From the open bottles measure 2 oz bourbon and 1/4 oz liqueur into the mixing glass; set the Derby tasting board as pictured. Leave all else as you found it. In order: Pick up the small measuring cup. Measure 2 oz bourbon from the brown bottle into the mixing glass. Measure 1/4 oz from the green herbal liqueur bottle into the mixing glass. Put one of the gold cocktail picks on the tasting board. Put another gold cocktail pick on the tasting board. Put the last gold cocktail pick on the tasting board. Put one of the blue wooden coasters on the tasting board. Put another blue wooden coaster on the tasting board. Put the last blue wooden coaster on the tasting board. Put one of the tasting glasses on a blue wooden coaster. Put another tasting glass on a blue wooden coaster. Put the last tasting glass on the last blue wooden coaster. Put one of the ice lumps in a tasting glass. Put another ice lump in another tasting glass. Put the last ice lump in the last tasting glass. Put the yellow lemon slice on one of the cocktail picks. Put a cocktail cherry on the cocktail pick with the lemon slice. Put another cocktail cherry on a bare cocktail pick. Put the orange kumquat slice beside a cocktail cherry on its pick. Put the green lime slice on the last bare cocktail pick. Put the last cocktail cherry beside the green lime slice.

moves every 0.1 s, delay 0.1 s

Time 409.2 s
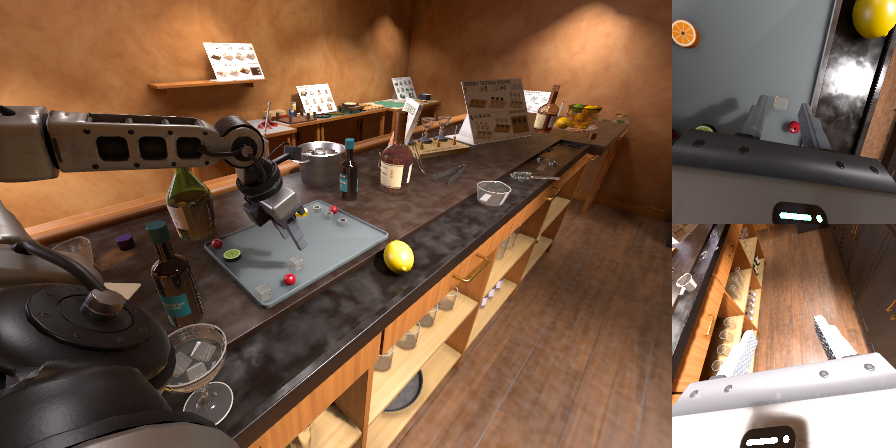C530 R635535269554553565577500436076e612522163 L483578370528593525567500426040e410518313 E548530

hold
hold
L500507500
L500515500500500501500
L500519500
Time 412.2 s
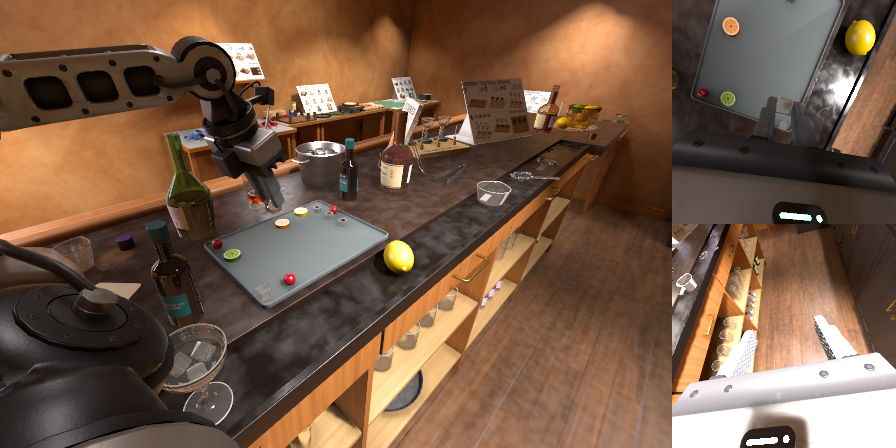C530 R635535269554553565577500436076e612522163 L476553364522593530580500440020e407512305 E548530

L497486499
L499496500
hold
hold
hold
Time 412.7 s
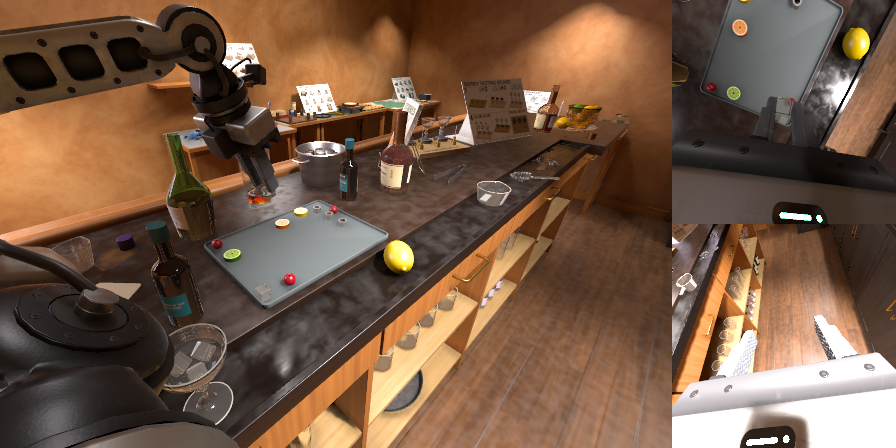C530 R635535269554553565577500436076e612522163 L474548364521593531582500443020e407511304 E548530

B504500500
B509500500
B514500500
B518500500
B522500500
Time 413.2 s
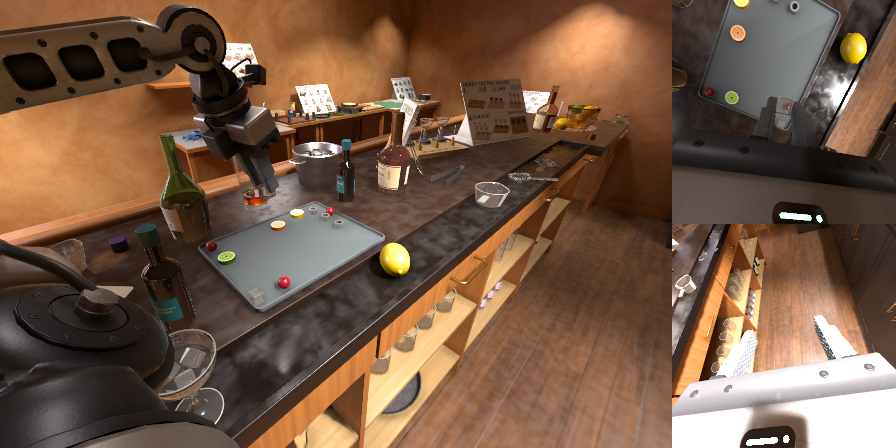C530 R635535269554553565577500436076e611522162 L475548364521593531582500443020e406511303 E548530

B527500500
B531500500
B536500500
B540500500
B543500500
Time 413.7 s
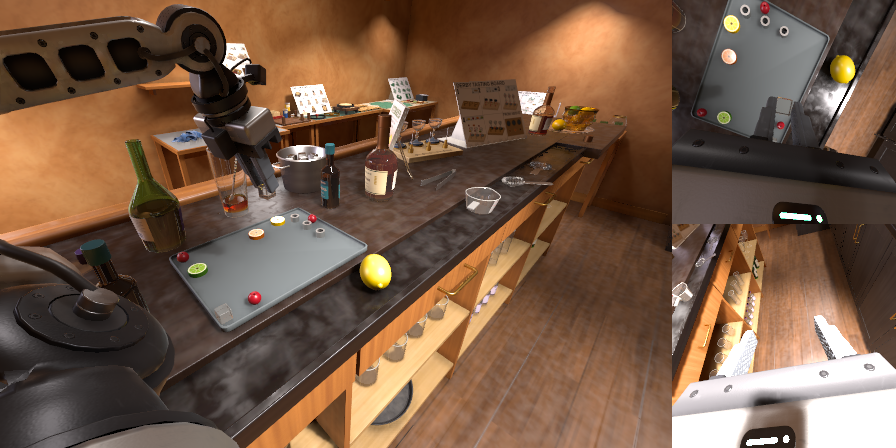C530 R635535269554553565577500436076e611522161 L475548364521593531582500443020e405511302 E548530

B547500500
B551500500
B554500500
B557500500
B560500501
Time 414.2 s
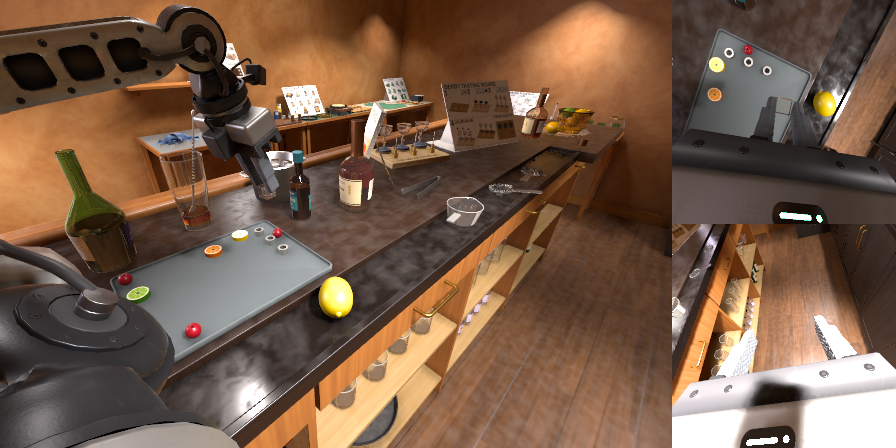C530 R635535269554553565577500436076e610522161 L475548364521593531582500443020e405511301 E548530

B563500501
B566500500
B569500500
B570500500
B572500500
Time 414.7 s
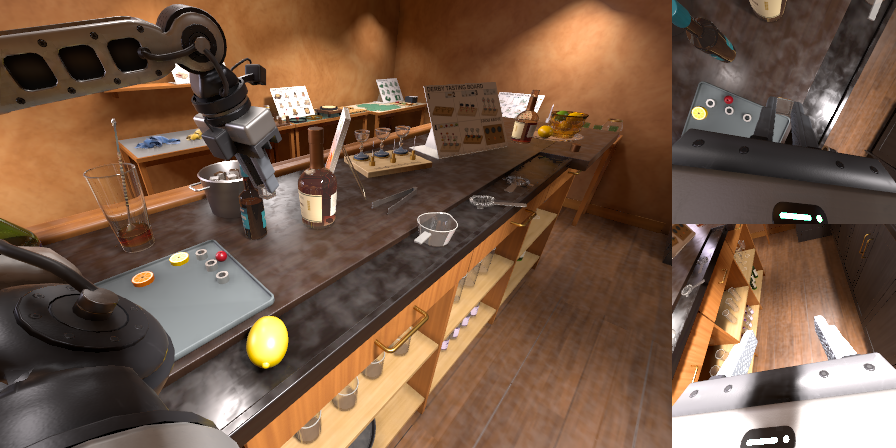C530 R635535269554553565577500436076e609522160 L475548364521593531582500443020e404511301 E548530

B573500500
B575500500
B576500500
B576500500
B576500501
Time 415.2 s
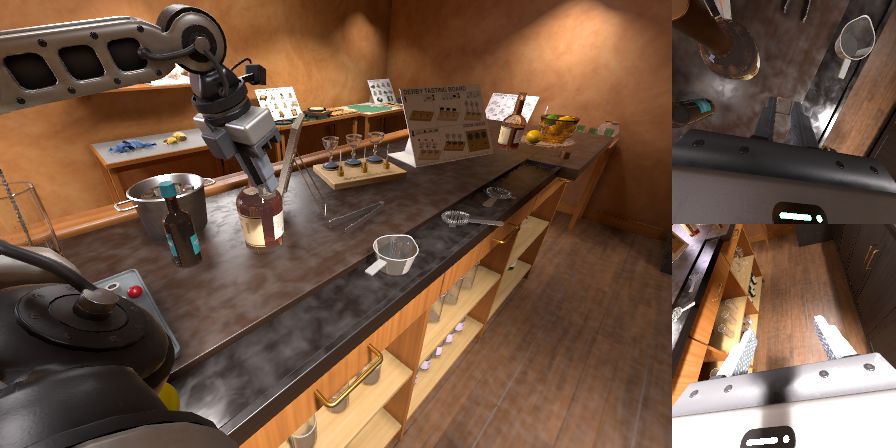C530 R635535269554553565577500436076e609522160 L475548364521593531582500443020e404511301 E548530

B577500501
B577500500
B577500500
B576500500
B575500500
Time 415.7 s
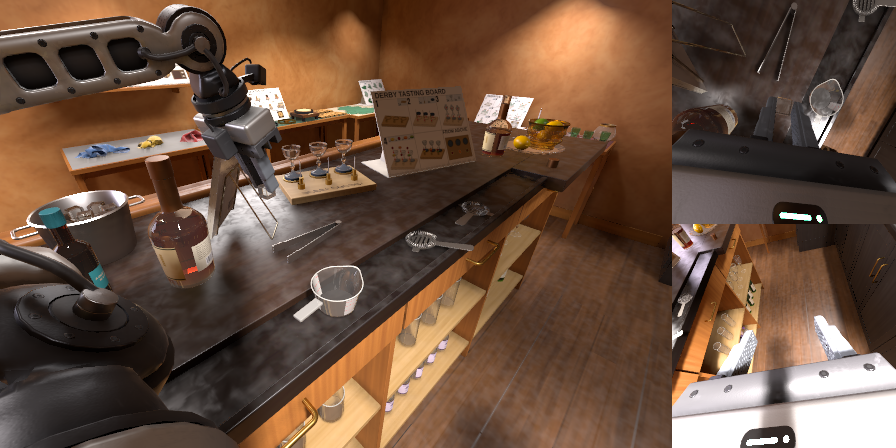C530 R635535269554553565577500436076e609522160 L475548364521593531582500443020e404511301 E548530

B573500500
B572500500
B570500500
B568500500
B566500500
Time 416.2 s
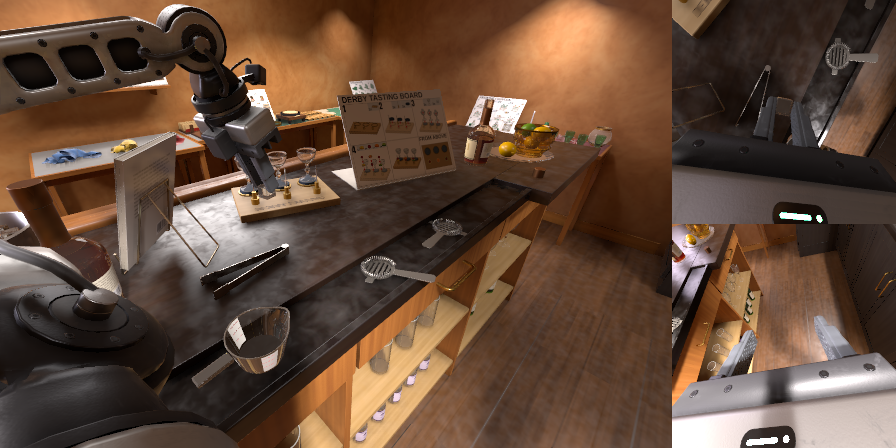C530 R635535269554553565577500436076e609522160 L474548364521593531582500443020e404511301 E548530

B563500500
B561500500
B558500501
B554500501
B550500500
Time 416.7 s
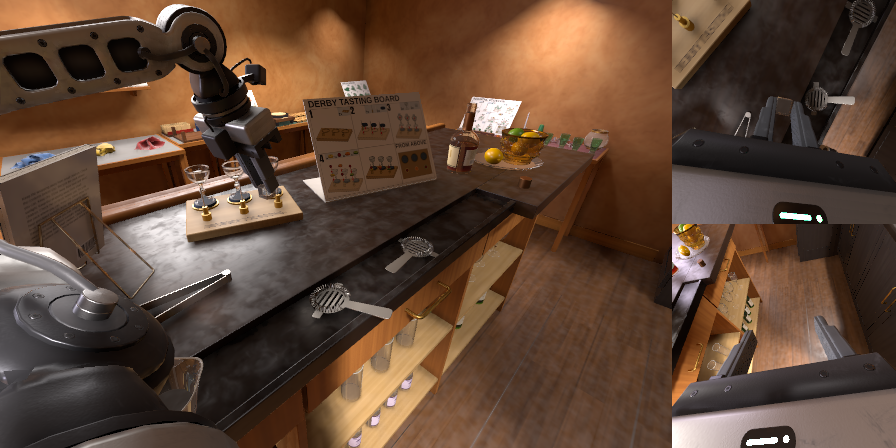C530 R635535269554553565577500436076e610522161 L474548364521593531582500443020e405511302 E548530

B547500500
B544500500
B540500500
B536500500
B531500500
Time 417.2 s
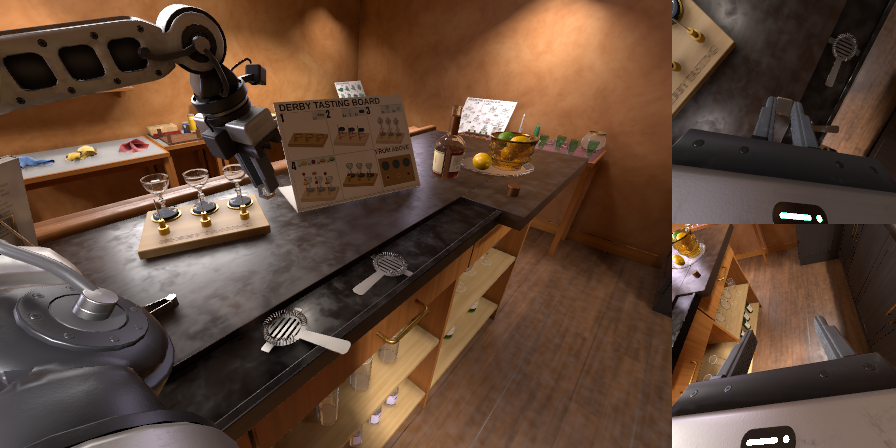C530 R635535269554553565577500436076e610522161 L474548364521593531582500443020e405511302 E548530

B527500500
B523500500
B518500500
B513500500
B509500500
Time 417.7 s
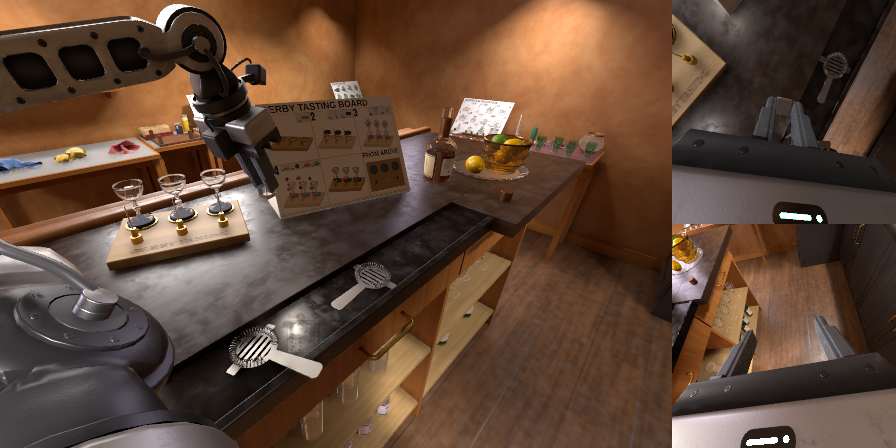C530 R635536269554553565577500436076e611522162 L474548364521593531582500443020e406511303 E548530

hold
hold
hold
hold
hold
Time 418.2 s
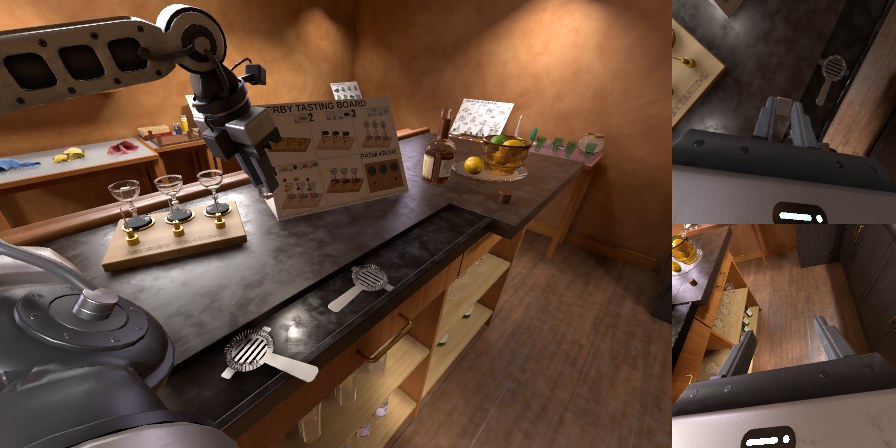C530 R635535269554553565577500436076e612522163 L475548364521593531582500443020e407511304 E548530

L490501508500496500500
L479501516500491500500
L468502523500487500500
L462503528500484500500
L459503530500483500500
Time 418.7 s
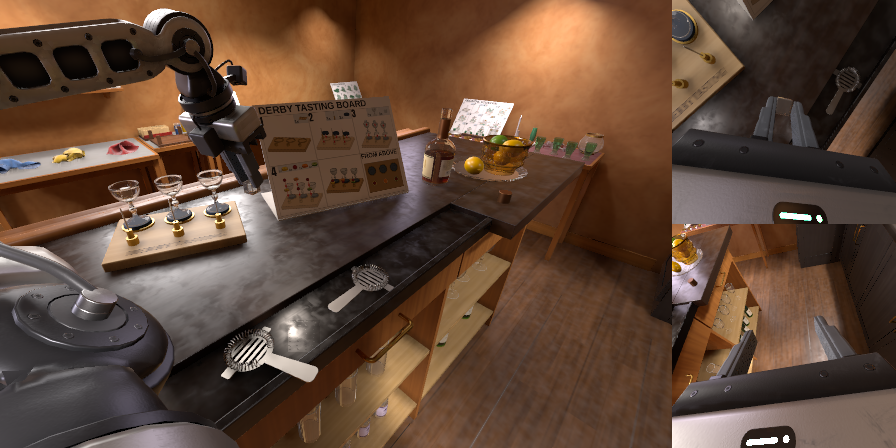C530 R635535269554553565577500436076e612522163 L465548371517593533590500455020e406510302 E548530

L459503530500482501500
L459503530501482501500
L459503530501483500500
L459503530501483500500
L458503530500483501500
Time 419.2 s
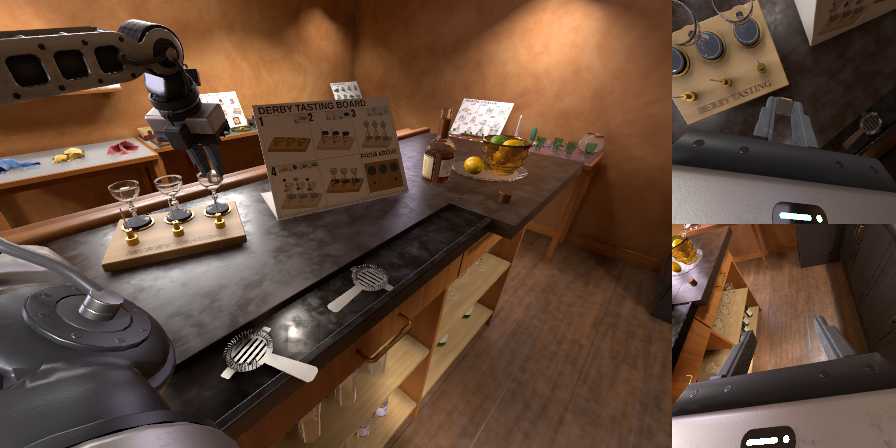C530 R635535269554553565577500436076e612522163 L442550387506593537599499486020e407509302 E548530

L459503530500483501500
L459503530500483500500
L459503530501483500500e510510522
L461502530501483501500e512514523
L464502526500484501500e515512524
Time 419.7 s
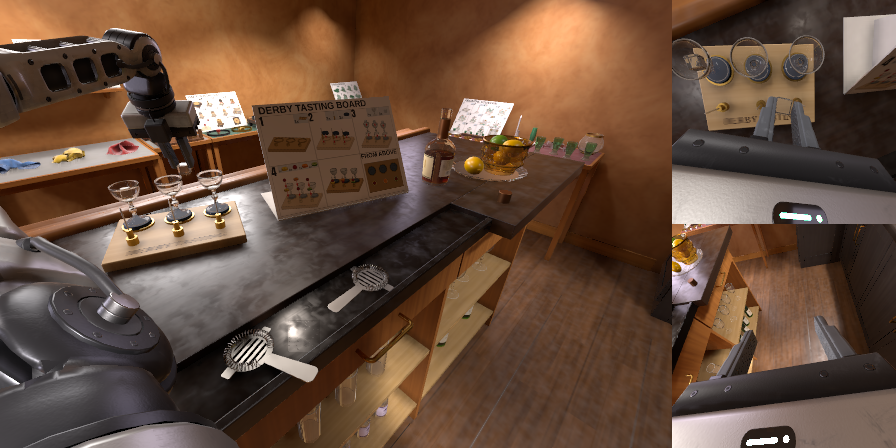C530 R635535269554553565577500436076e612522163 L420552403494593537598500518020e411511311 E548530

L468502523500486501500
L473505520501488501500
L480510515501491500500
L488511510500495500500
L495507504
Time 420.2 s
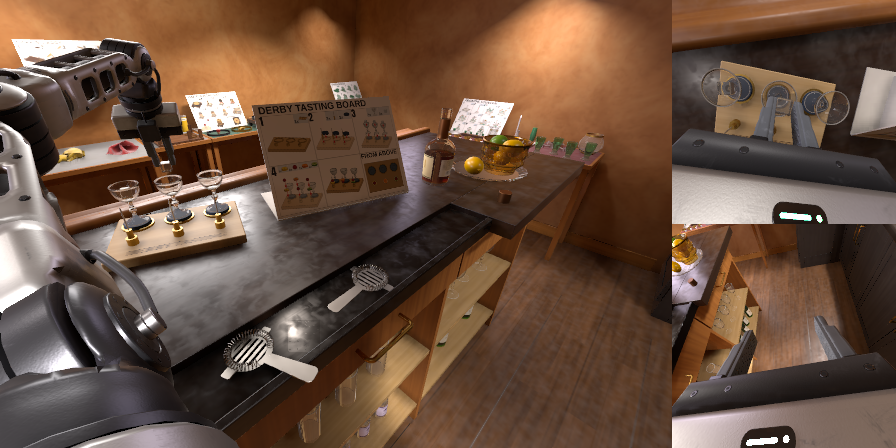C530 R635535269554553565577500436076e612522163 L406555413486593534592500539020e419517323 E548530

L499502501
hold
hold
L500505500
L499511499
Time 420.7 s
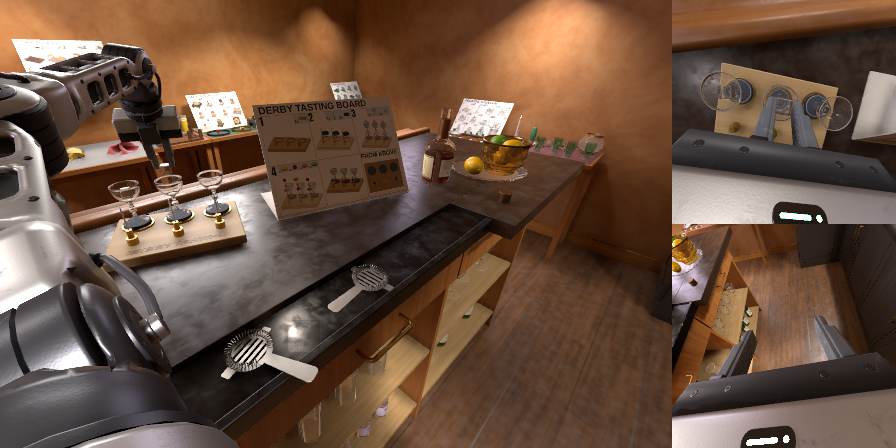C530 R635535269554553565577500436076e612522163 L405556413485593534592500539020e421518324 E548530

L499514499
L500513500
L501513500
L501512500
L501508500
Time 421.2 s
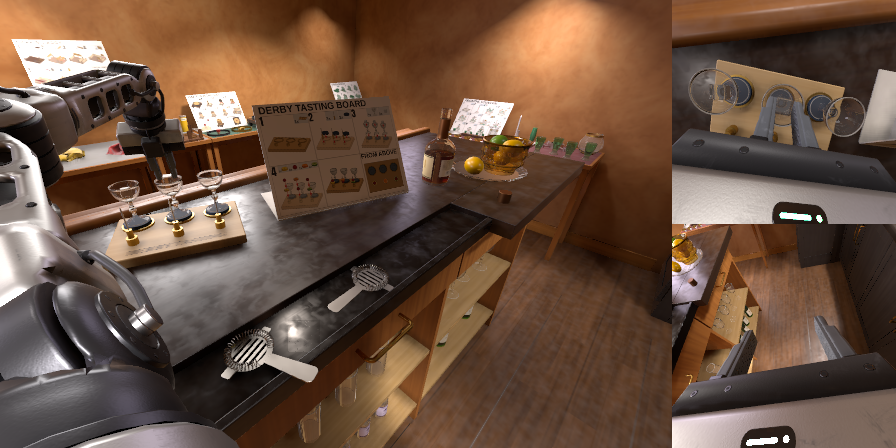C530 R635535269554553565577500436076e612522163 L405563413485593534592500539020e418520323 E548530

L500503500
hold
hold
hold
hold
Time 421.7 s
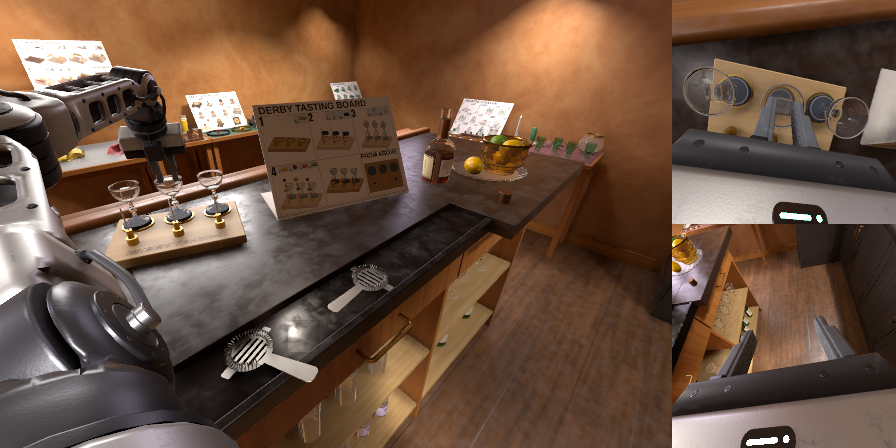C530 R635535269554553565577500436076e612522163 L405564413485593534592500539020e418521323 E548530

L499500500
hold
L499500499
hold
L500499500
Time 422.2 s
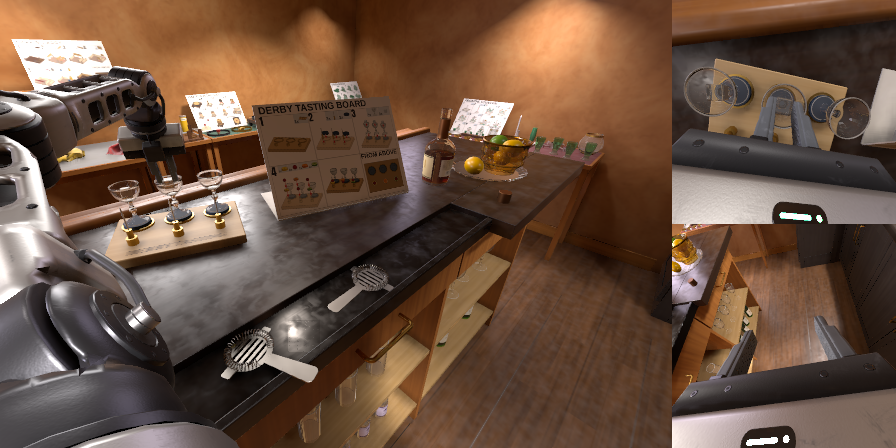C530 R635535269554553565577500436076e612522163 L404564413485593534592500539020e418521323 E548530

hold
L500500500500500500510
L500500500500500500503
L500495500
L500487500
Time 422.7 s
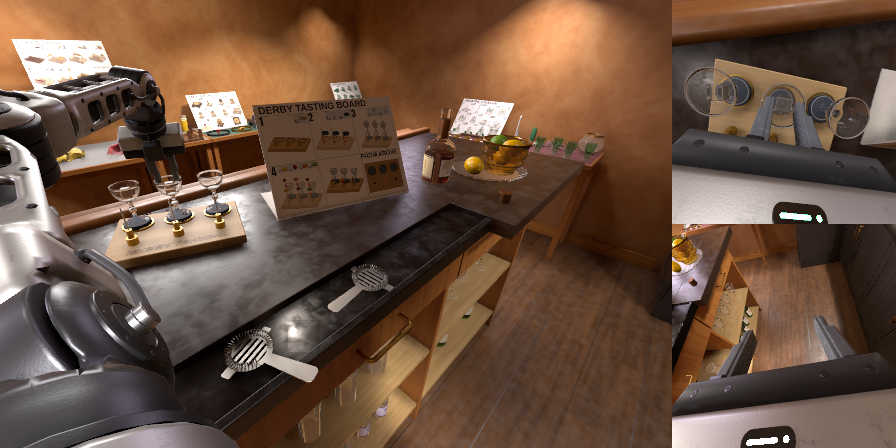C530 R635535269554553565577500436076e612522163 L404564413485593534592500539023e418521323 E548530

L508482498500502500500
L524483496500507500500
L539488495499511500500e497495495
L548495493498513500500
L552499493498515500500
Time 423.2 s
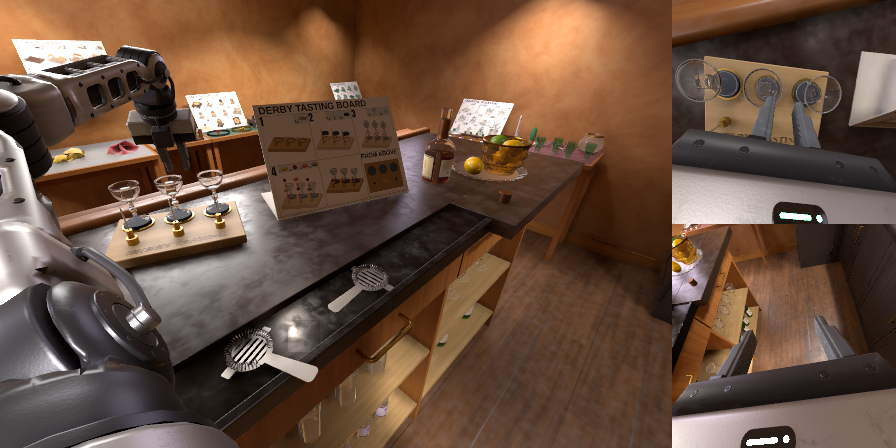C530 R635535269554553565577500436076e612522163 L416557412489593535596501528023e418518322 E548530

L553500492499515500500
L553500492499515500500
L553501492498515500500
L553501492498516500500
L553501492498516500500
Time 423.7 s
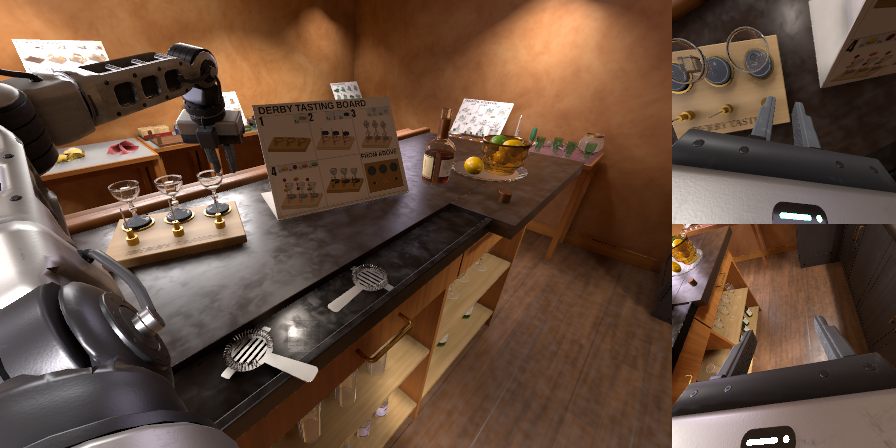C530 R635535269554553565577500436076e612522163 L445557407498594534600502501023e419517322 E548530

L553500492499515500500
L553500492499515500500
L553499492498515499500
L553500492498515499500
L553500492499515500500
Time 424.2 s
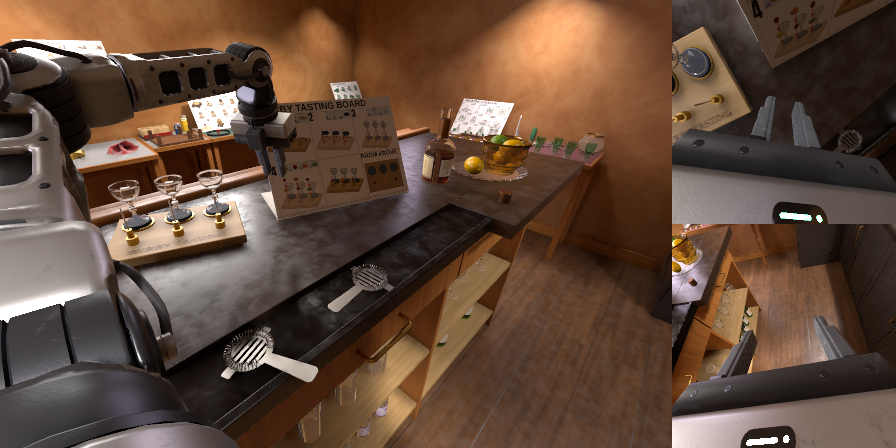C530 R635535269554553565577500436076e612522163 L473557403506595530596502473023e427512327 E548530

L552499492499515500500
L552499492499515499500
L552499492498515499500
L553499492498516500500
L553499492499516500500
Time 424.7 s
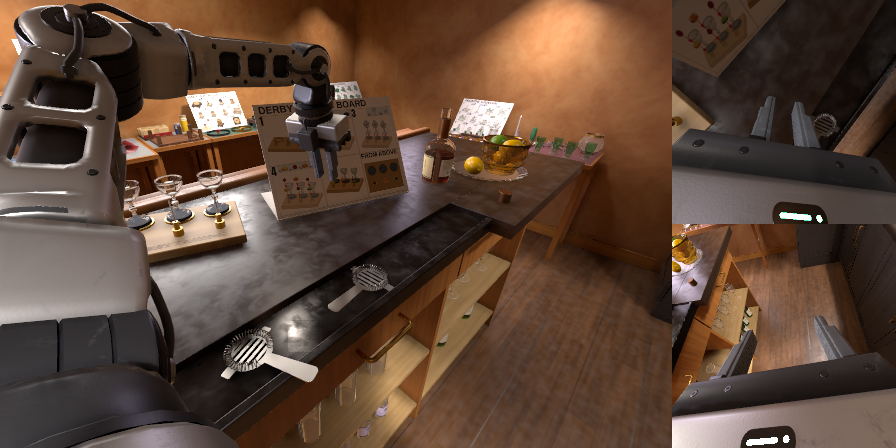C530 R635535269554553565577500436076e612522163 L501557399513596525585501447023e443503332 E548530

L548500493499514499500
L538500494499511499500
L525499496500507500500
L511499498500503500500
hold
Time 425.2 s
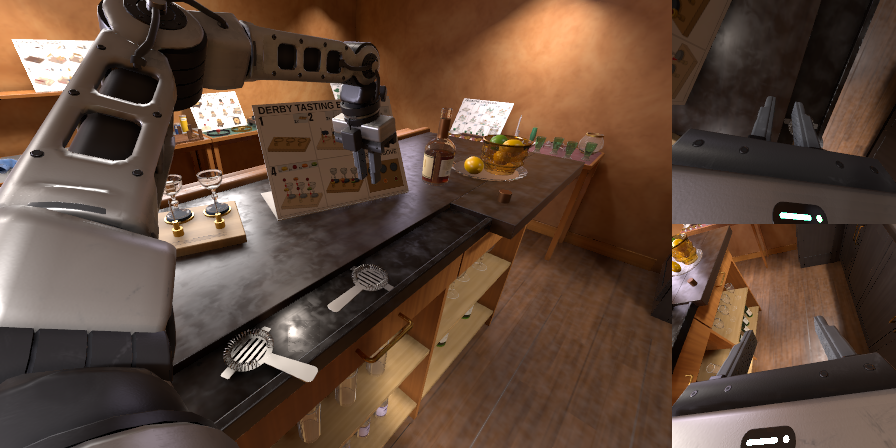C530 R635535269554553565577500436076e612522163 L521557395518596520573501431023e459500334 E548530

hold
hold
hold
hold
B498500500
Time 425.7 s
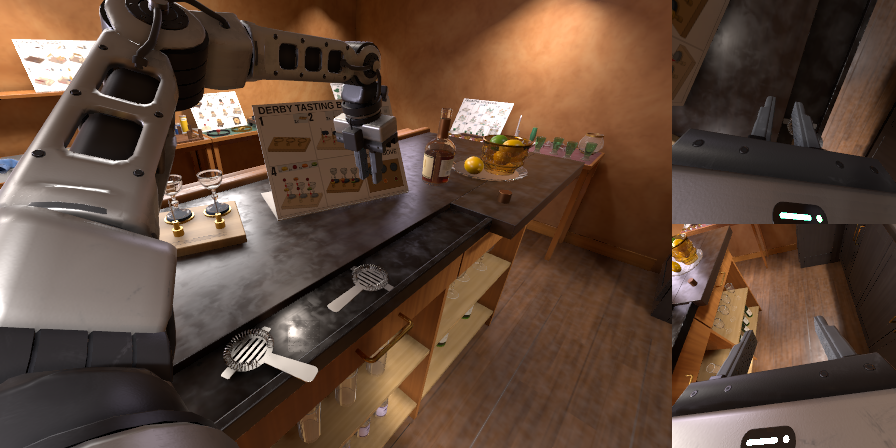C530 R635535269554553565577500436076e612522163 L521557395518596520573501431023e459500335 E548530

B494500500
B490500500
B487500500
B483500500
B479500500
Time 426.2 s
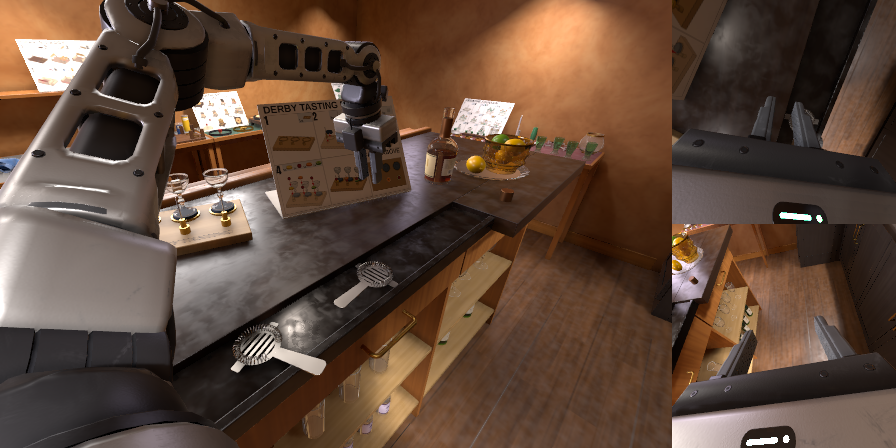C530 R635535269554553565577500436076e613522163 L521557395518596520573500431023e460500335 E548530

B475500500
B472500500
B468500500
B465500500
B461500500
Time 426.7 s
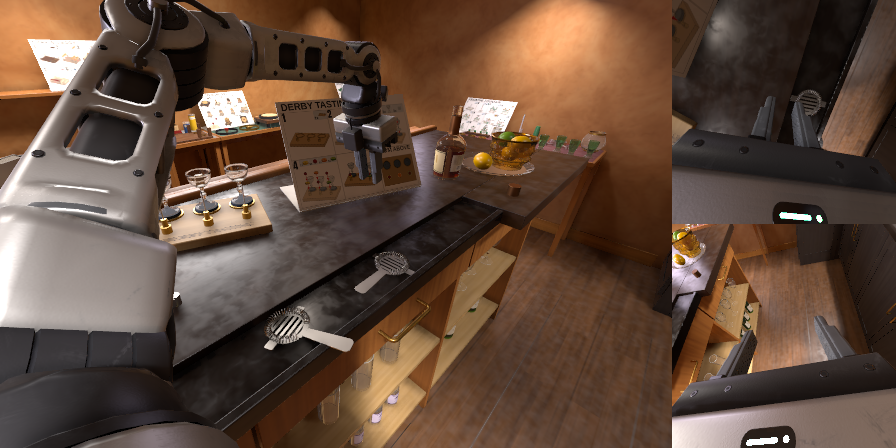C530 R635535269554553565577500436076e613522164 L521557395518596520573501431023e460500336 E548530

B458500500
B454500500
B452500500
B449500500
B446500500
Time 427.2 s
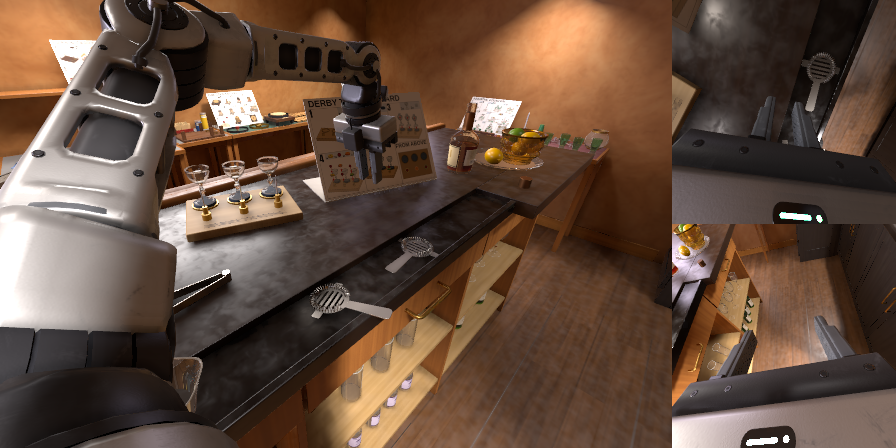C530 R635535269554553565577500436076e614522165 L521557395518596520573500431023e461500336 E548530

B442500500
B440500501
B438500501
B436500500
B433500500
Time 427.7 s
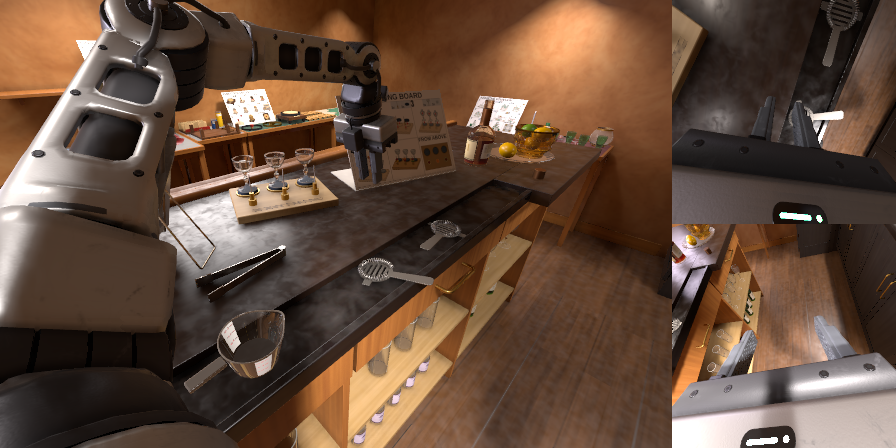C530 R635535269554553565577500436076e615522165 L521557395518596520573500431023e462500337 E548530

B431500500
B430500500
B429500500
B427500500
B425500500
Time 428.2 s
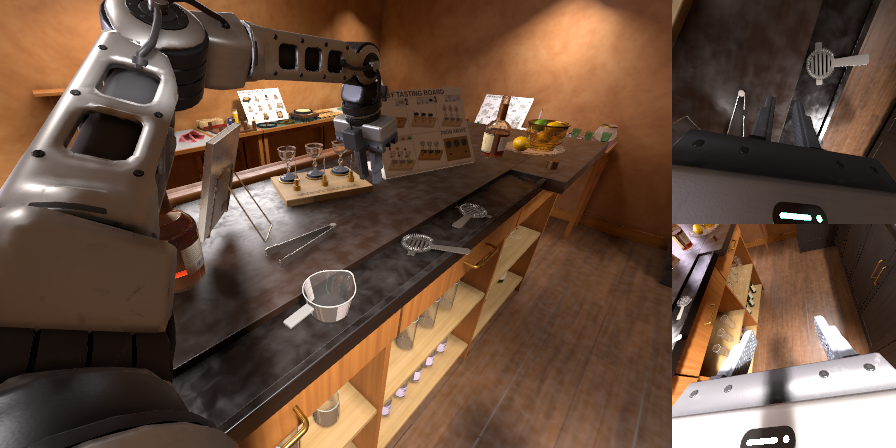C530 R635535269554553565577500436076e615522165 L521557395518596520573501431023e462500337 E548530

B424500500
B424500500
B423500500
B423500500
B422500500
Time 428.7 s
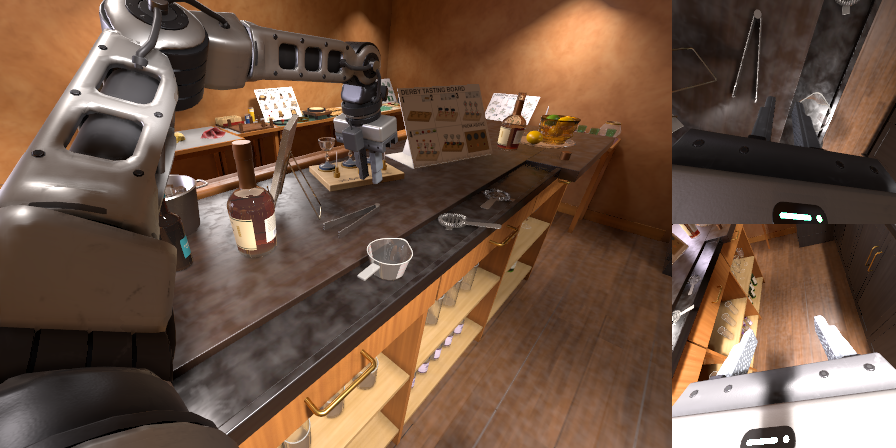C530 R635535269554553565577500436076e615522165 L521557395518596520573501431023e462500337 E548530

B422500500
B422500501
B423500501
B423500500
B424500500
